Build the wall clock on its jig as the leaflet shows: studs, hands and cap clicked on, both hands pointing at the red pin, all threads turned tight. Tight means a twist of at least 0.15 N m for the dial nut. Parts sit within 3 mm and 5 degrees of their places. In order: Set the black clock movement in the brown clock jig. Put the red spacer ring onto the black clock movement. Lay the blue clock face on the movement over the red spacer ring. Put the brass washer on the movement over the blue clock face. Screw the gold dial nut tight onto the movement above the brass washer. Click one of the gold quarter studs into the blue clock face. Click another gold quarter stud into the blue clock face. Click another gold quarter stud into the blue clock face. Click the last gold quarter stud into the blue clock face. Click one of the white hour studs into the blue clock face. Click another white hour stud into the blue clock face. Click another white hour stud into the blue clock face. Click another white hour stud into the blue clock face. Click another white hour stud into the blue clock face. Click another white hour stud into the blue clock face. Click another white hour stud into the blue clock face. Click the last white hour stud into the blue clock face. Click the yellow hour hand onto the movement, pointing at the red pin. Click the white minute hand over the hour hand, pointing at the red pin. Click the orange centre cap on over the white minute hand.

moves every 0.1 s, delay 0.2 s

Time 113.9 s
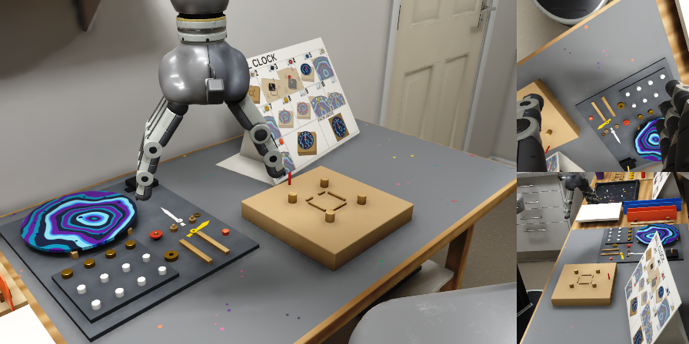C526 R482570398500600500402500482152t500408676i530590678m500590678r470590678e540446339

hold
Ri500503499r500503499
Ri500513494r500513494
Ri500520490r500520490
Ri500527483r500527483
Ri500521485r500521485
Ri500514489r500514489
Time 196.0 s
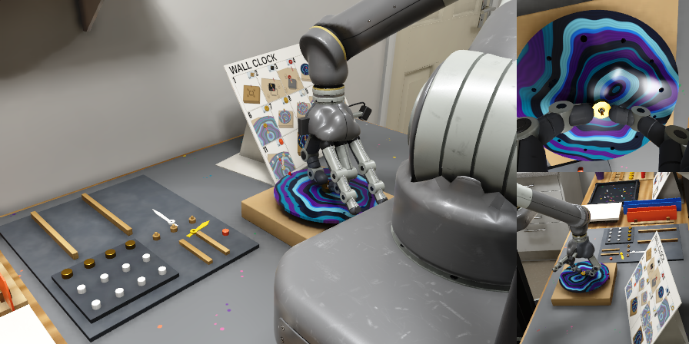C526 R534611461505599491545490412017t500477658i530620661m500517660r470619662e597492414

R500501500500542500500t500503499i500492506r500497502
R500501500500547500500i500492505e493484495
R500501499500551500500i500492505r500501499e473463493
R500501499500553500500i500493504e460454492
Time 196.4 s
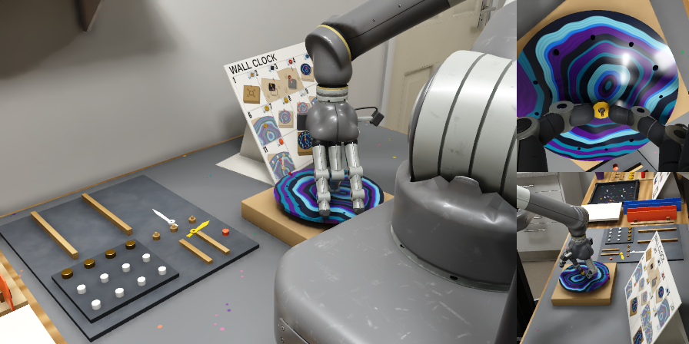C526 R534611461500599490499490401016t500478657i530612667m500517660r470609669e598493414

R500501499500554500500i500492504e454457492
R500501500500554500500e463468492
R501500500500552500500
R501500500500550500500
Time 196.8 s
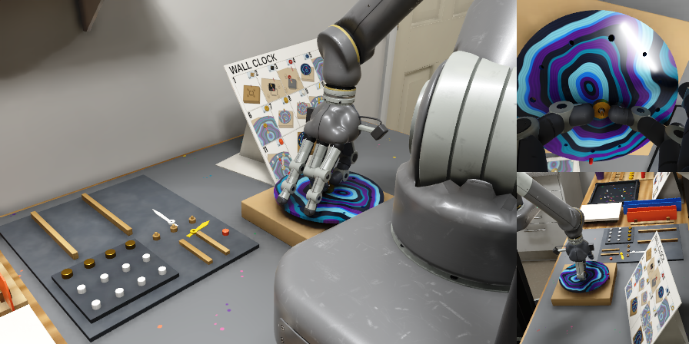C526 R533611462493599493427490433016t500478657i530602672m500517660r470607671e583475410

R501501500500550500500
R500501500500550500500
R500501500500550500500
R500501499500549500500
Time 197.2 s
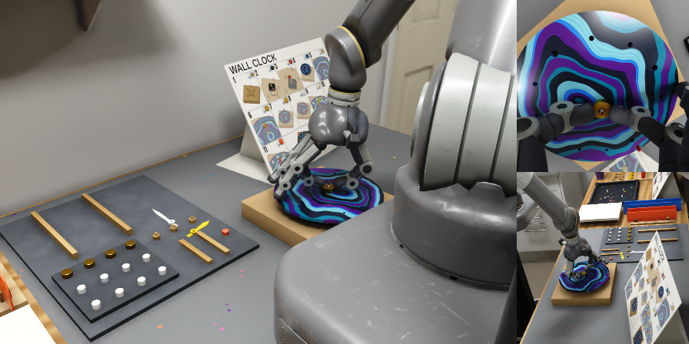C526 R533611462490599500401490504016t500478657i530600673m500517660r470607671e574468407

R500501499500550500500
R500501499500551500500
R500501499500551500500
R500501499500553500500
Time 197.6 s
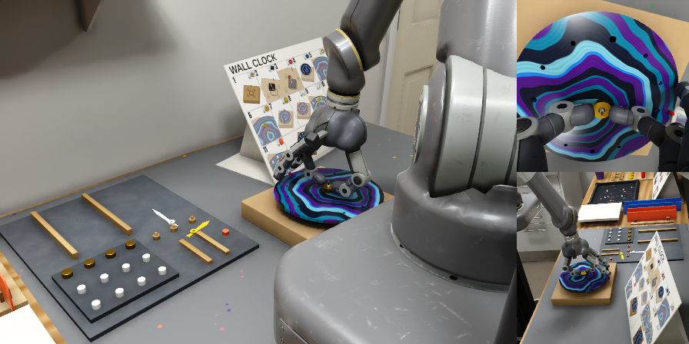C526 R533611462493599508439489578016t500478657i530600673m500517660r470607671e558461404

R500501499500554500500
R500501499500554500500
R500501499500555499500
R500501499499555499500
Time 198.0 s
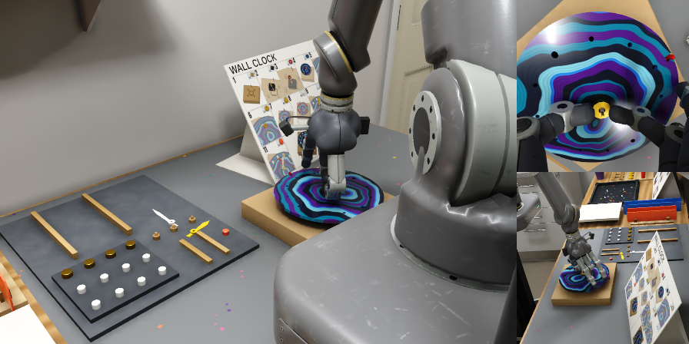C526 R534611462500599511505489599016t500478657i530600673m500517660r470607671e546459403

R500501499499555500500e469505500
R500501499500555500500
R500501499500555499500
R500501499500554499500
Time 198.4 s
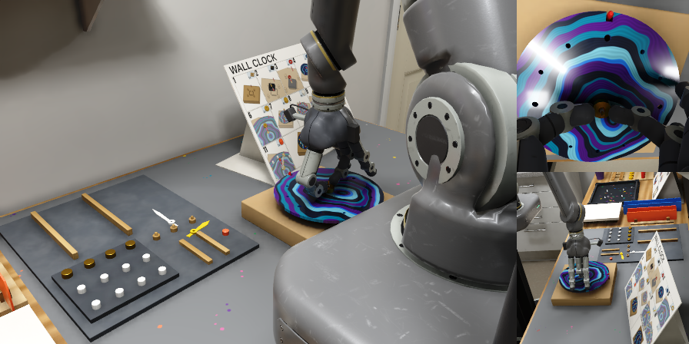C526 R534611462508600506584490553016t500478657i530600673m500517660r470607671e528461402

R500501500500554500500
R500501500500555500500e480511503
R500501500500555499500
R500501500500554499500
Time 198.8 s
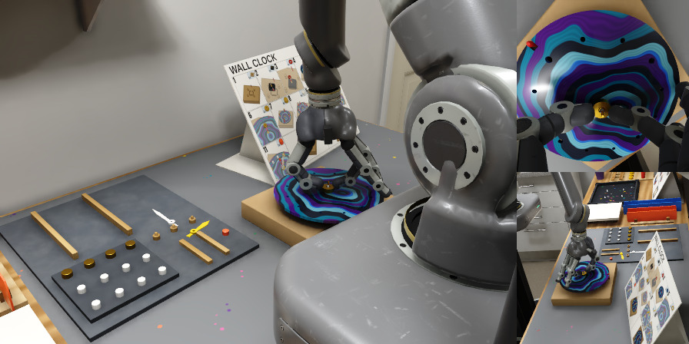C526 R534611462510600498598490483016t500478657i530600673m500517660r470607671e519464402

R500501500500554500500
R500501500500555500500
R500501500500555500500e488511503
R500501500500554500500
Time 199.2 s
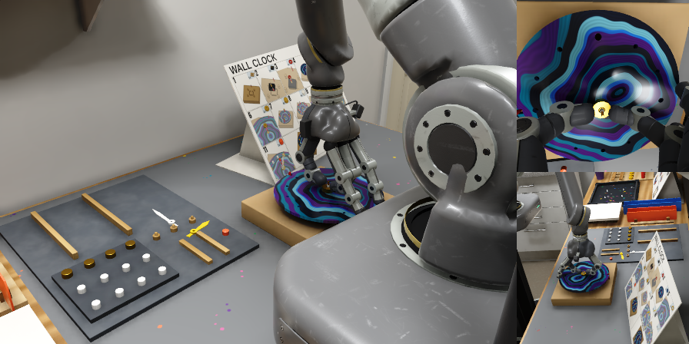C526 R534611461506599491553490416016t500478657i530600673m500517660r470607671e511469403

R500501500500552500500
R500501500500534500500
hold
hold
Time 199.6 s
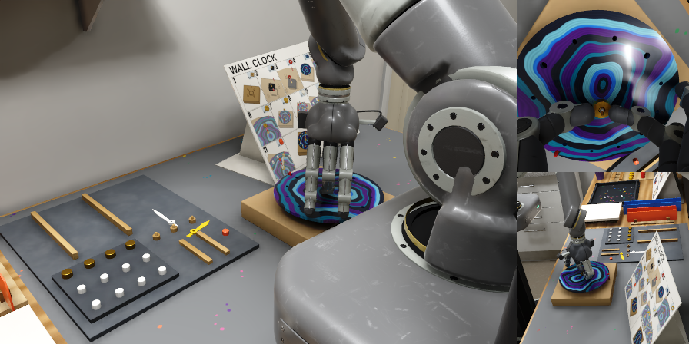C526 R533611462498599490477490403016t500478657i530600673m500517660r470607671e505473404

R501501500500516500500
R501501500500530500500t500502500m500496498r500503498
R501501500500521500500t500501500m500499499r500501499
R501501500500507500500t500499500m500501500r500501500
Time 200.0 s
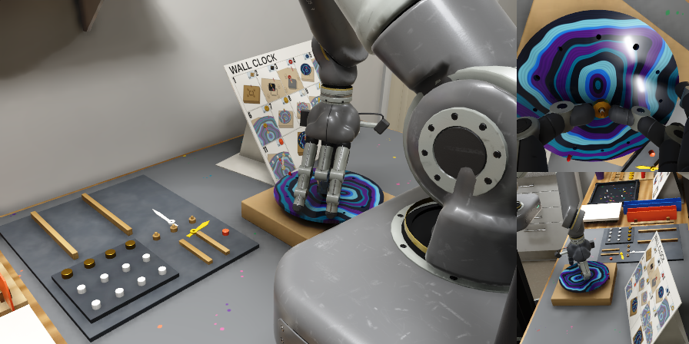C526 R533611462496599491458490410016t500478657i530600673m500517660r470607671e504475404

Rt500497500m500502500
Rm500502500r500502499
Rt500499500r500501500
hold
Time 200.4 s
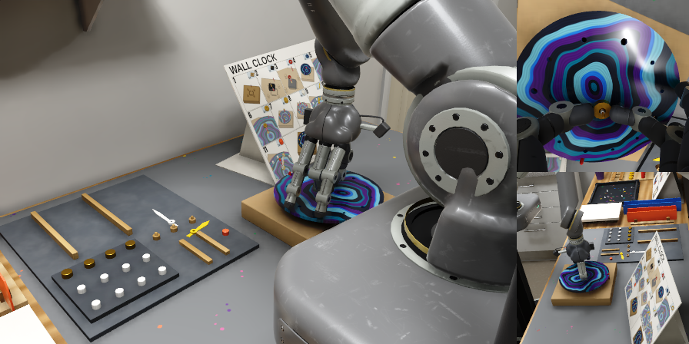C526 R534611462495599491447490416019t500477657i530600673m500519660r470606671e502476404

Ri500510494m500502500r500507495
Ri500514491r500512491
Ri500515491m500501500r500510493
Ri500511493r500505496
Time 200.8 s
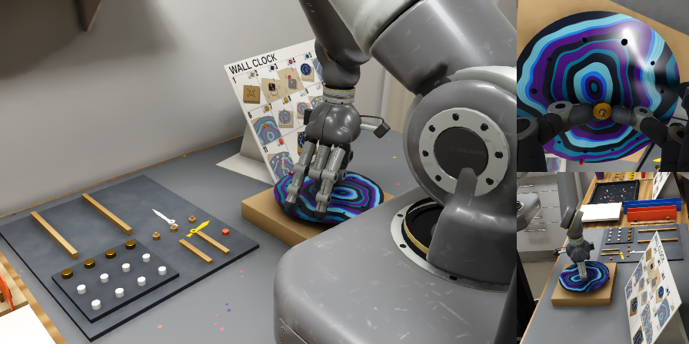C526 R534612462495599491447490416021t500476657i530605671m500520660r470609670e502476404

R499500500500497500500i500508494r500509492
R499500500500484500500i500508494r500507494
R500500500500468500500r500508493
R501500500500456500500
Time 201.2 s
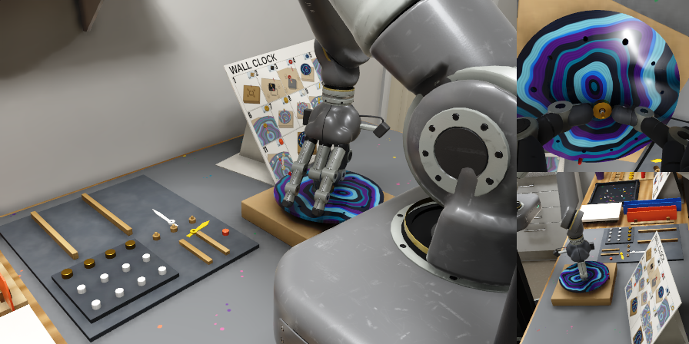C526 R533612462495599491451490413022t500476657i530619661m500521660r470619662e502476404

R501500500500449500500
R500500499500446500500
R500499499500445500500
R500499500500445500500
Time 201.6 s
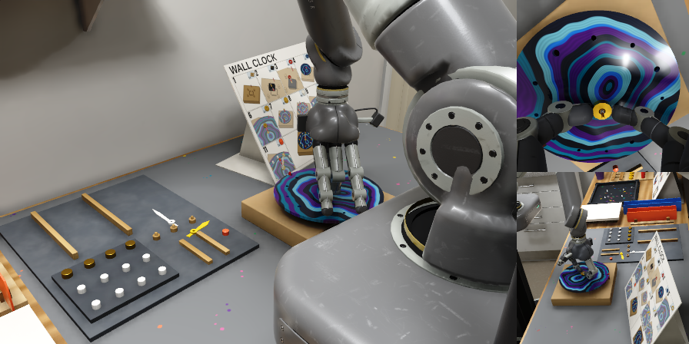C526 R534612462502599490518490402022t500476657i530625657m500521660r470624657e506473404

R500500500500446499500
R499500500500446499500t500501501
R499500499500446500500
R500500500500446500500
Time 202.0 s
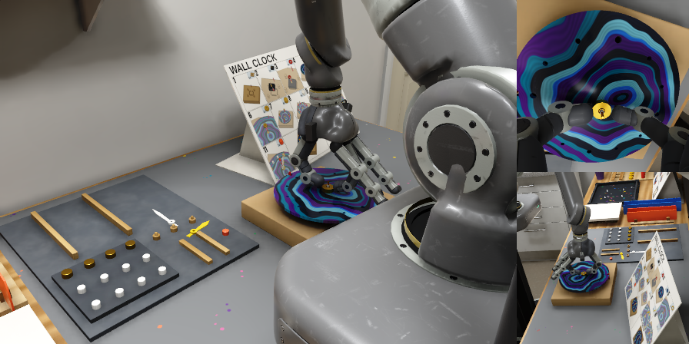C526 R534612462510599496590489458021t500476658i530624657m500521660r470625657e514467403

R501500500500446500500
R500500499500446500500e529489500
R500499500500446500500t500500499
R501499500500446500500
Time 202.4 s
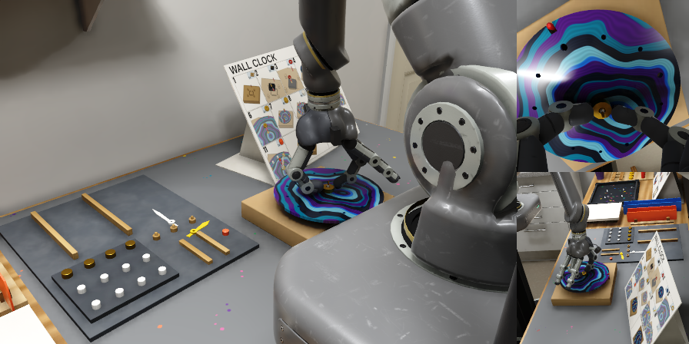C526 R534612462510599503595489530021t500477658i530624657m500521660r470625657e520463402

R500500500500446501500
R500500500499446501500
R501500500499446500500
R501500500500446500500
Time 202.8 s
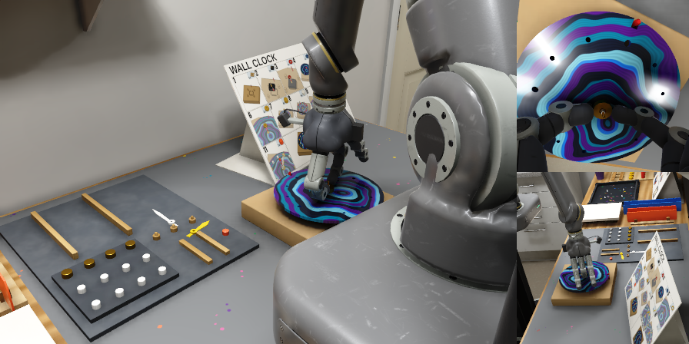C526 R533612462504599510541489591021t500477658i530624657m500521660r470625657e534460402

R500500500500446501500
R501500500500447501500
R501500500500448501500
R500500500499448500500
